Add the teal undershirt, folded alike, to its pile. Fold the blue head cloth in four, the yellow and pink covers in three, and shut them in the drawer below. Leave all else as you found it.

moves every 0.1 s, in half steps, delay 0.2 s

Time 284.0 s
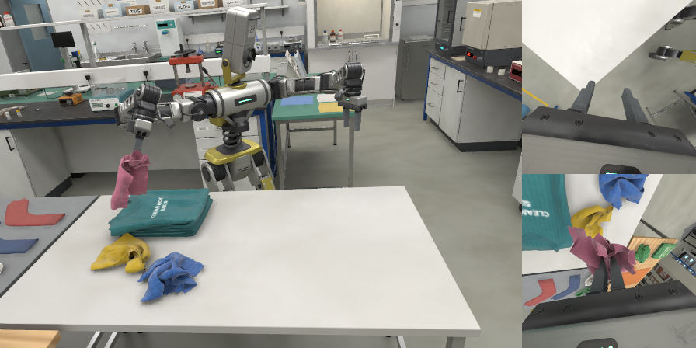C525 R393614528470587460538472412007e366594601 L580626598500600500451500587050e571596665

R588500517503516482500
R589502515503516482500
R589504513503514482500
R589502513503514482500
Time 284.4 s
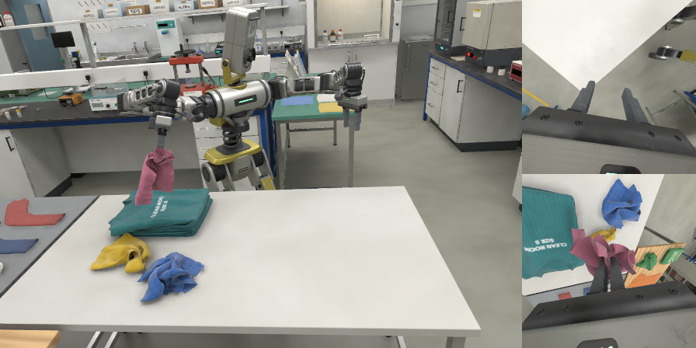C525 R412614532477591464524470408007e372582598 L580626598500600500451500587050e571596665

R591502514503514482500
R591502512503516482500
R592502508503516482500
R591504505503514482500
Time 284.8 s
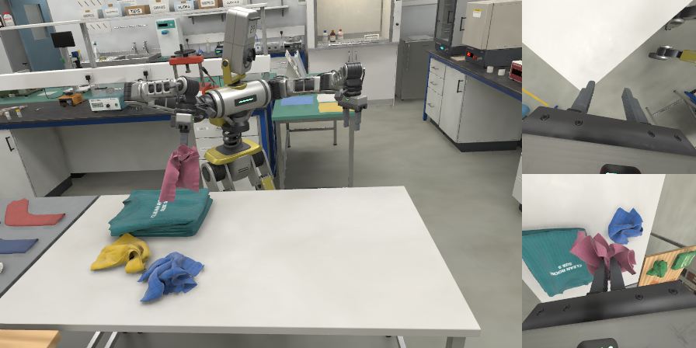C525 R431615535485594469510470405007e382573594 L580626598500600500451500587050e571596665

R582504506503512484500
R571504504503512486500
R553502502502508490500
R537502499502506492500
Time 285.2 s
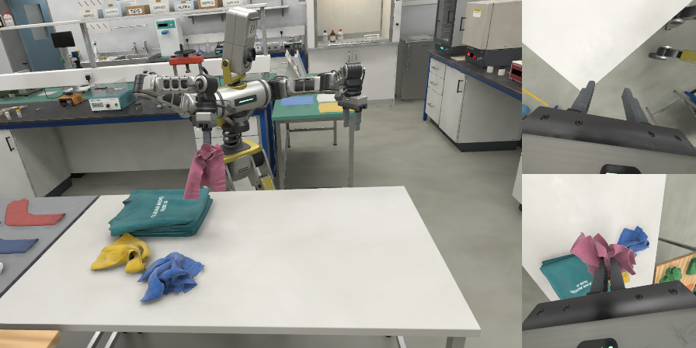C525 R452615536494596473495473404007e396567590 L580626598500600500451500587050e571596665

R518500500
hold
hold
hold
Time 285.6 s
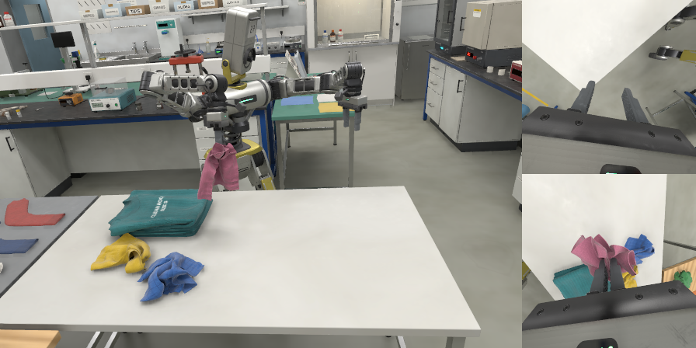C525 R459616536497597474490474404007e400566589 L580626598499600500451500587050e571596665

R500500500
hold
hold
hold
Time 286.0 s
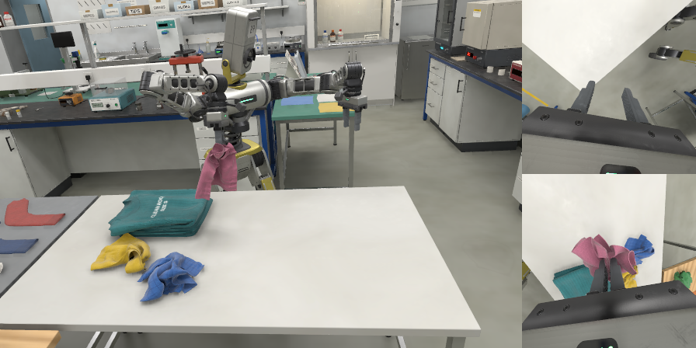C525 R459616536497597474490474404007e400566589 L580626598499600500451500587050e571596665

hold
hold
hold
hold
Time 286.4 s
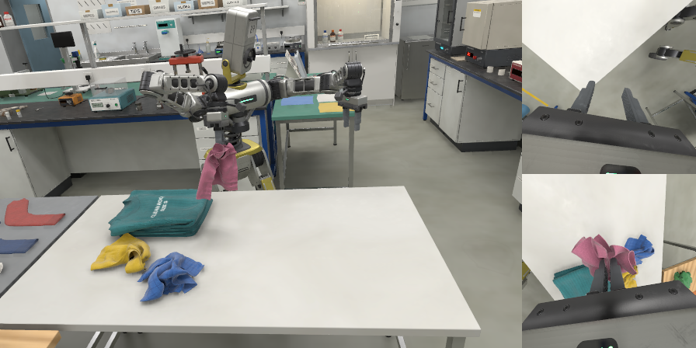C525 R459616536497597474490474404007e400566589 L580626598499600500451500587050e571596665

hold
hold
hold
hold
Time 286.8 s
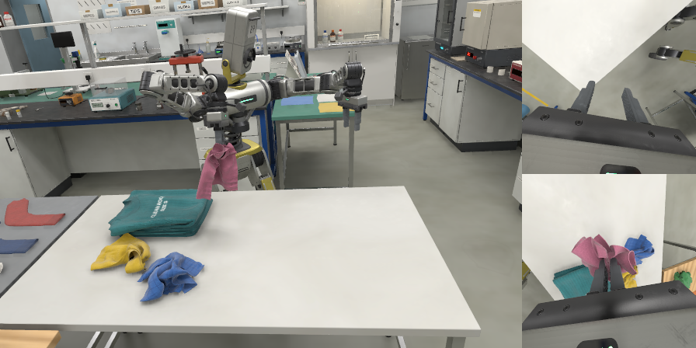C525 R459616536497597474490474404007e400566589 L580626598499600500451500587050e571596665

hold
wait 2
R500504500e496510497 L500506500
R500516500e497522495 L500516500e500516500
R500532500e498534498 L500530500e500530500
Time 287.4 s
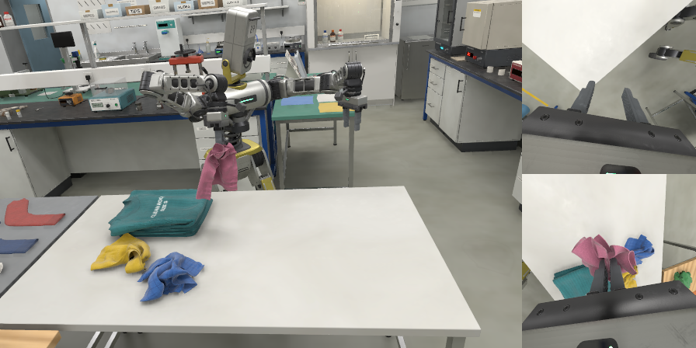C525 R459616536497597474490474404007e400566589 L580626598499600500451500587050e571596665

R500544500e500540500 L500542500e502540502
R500552500e498544500 L500552500e504548503
R500546500e498542500 L500548500e502546502
R500542500e500540500 L500542500e500542500
